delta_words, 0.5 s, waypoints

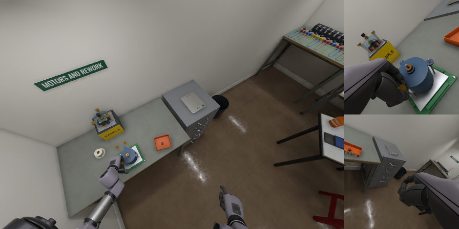R 261 773 -77, 0 100 -1, 31 0 95, 0, tips 32 78 94, 26 110 121, 5 41 64, -11 37 59, -27 36 54. L -352 915 130, 0 100 -1, 32 -1 -95, 16, tips 16 -30 124, 22 -60 125, 5 -62 125, -12 -42 57, -27 -38 53. Base. Camera 1019, 0 87 50, 100 0 0

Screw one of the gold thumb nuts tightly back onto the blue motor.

R left 1 tipaway 0i500500500m500500500r500500500l500500500 L left 4 near 2 cw 47 close 15t499484495i499507498m500507497r500499499l500499498 B500500500
